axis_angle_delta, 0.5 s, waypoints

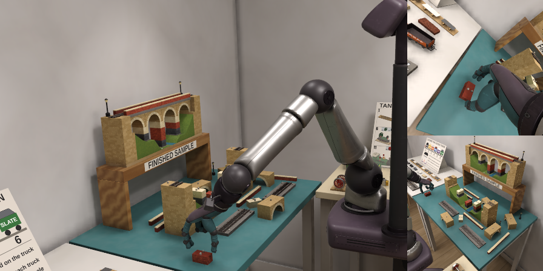R 427 446 48, 0 0 -100, 100 -5 0, 63, tips 15 8 124, 24 85 126, 7 86 125, -10 40 66, -22 39 59. Camera -161 1477 643, 46 -86 -23, -88 -46 -6

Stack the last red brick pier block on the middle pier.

position: 0.1 0.0 -1.6; rotation: 0.52 0.71 0.48 0.1; gripper: 6.2; thumb: 0.0 0.0 0.0; index: 0.0 0.0 0.0; middle: 0.0 0.0 0.0; ring: 0.0 0.0 0.0; little: 0.0 0.0 0.0
